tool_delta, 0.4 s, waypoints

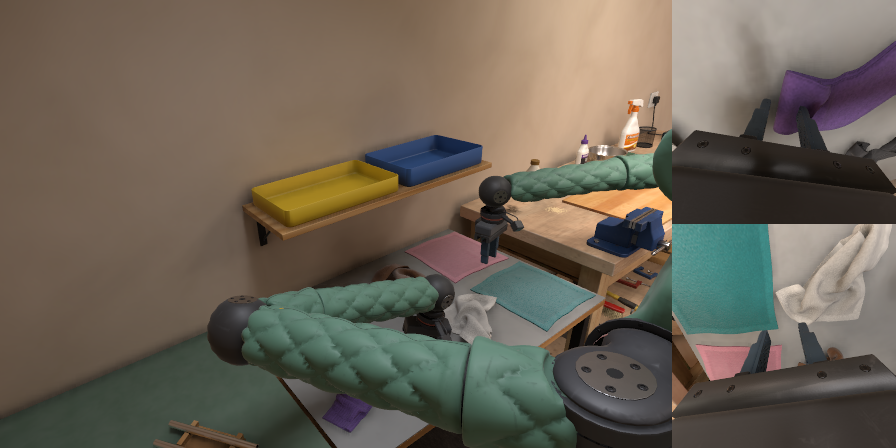R 415 686 1146, 0 100 0, -71 0 -71, 40. L 165 827 883, -17 98 0, -98 -17 -2, 38. Camera 856, -3 43 90, 100 6 0

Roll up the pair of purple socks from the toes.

R500499500 L500499514500500500494
